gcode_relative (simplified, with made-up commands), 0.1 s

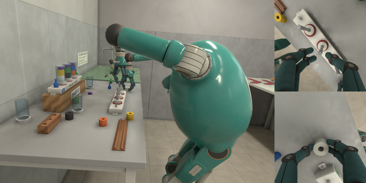R 513 -301 24, 0 0 -100, -99 16 0, 32, tips 0 -24 145, 12 24 147, -12 24 146. L 465 -36 139, -8 12 -99, 91 -40 -12, 27, tips 0 22 145, 12 -26 147, -12 -17 145. Base. Camera 43 936 386, 29 -92 -28, -95 -32 7

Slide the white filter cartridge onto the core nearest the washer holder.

T1 G91 G1 X0.1 Y-0.1 Z-0.4 A0.0 B0.0 C0.0 S15.0
T1 M100 (index) 0.0 0.9 0.1
T2 G91 G1 X-3.5 Y19.2 Z5.8 A-0.6 B-0.1 C0.0 S53.9
T2 M100 (index) 0.0 1.3 0.2
